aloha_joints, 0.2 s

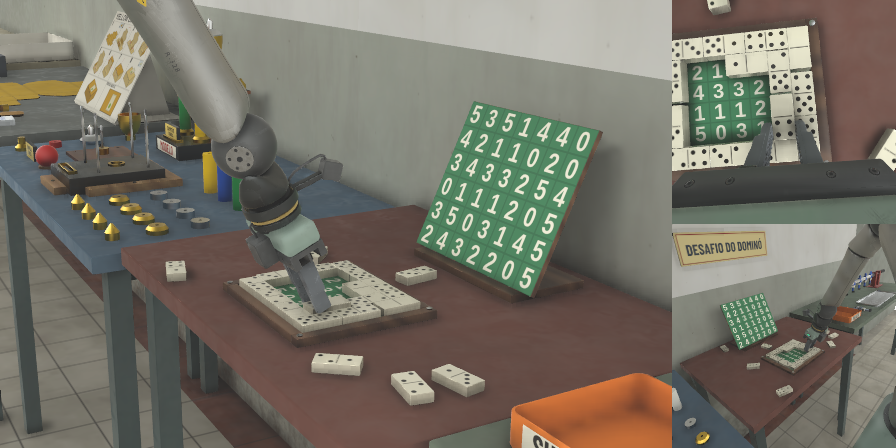R joints 46 40 19 114 2 7 -34, 532 -233 38, 40 0 -91, 0 -100 0, 27. Torso joints 502. Base. Camera -4 -1276 475, 46 84 -28, 88 -48 0
[0.802, 0.705, 0.339, 1.995, 0.027, 0.115, -0.601, 0.24, 0.502, 0.000, 0.000, 0.000]

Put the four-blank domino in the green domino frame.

[0.807, 0.707, 0.341, 1.995, 0.026, 0.114, -0.604, 0.00, 0.502, 0.000, 0.000, 0.000]
